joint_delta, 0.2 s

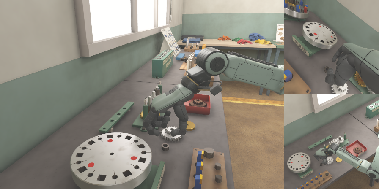R joints -26 1 106 -1 -68 10, 532 244 47, -1 9 -100, 95 31 2, 18, tips 22 31 129, 23 82 131, 8 53 89, -13 48 80. Torso joints 743. Base. Camera 417 767 395, 32 -87 -37, -94 -34 -1

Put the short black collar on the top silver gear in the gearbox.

R500494477502534502499t500499500i499500500m500500500r500500499 B500500500
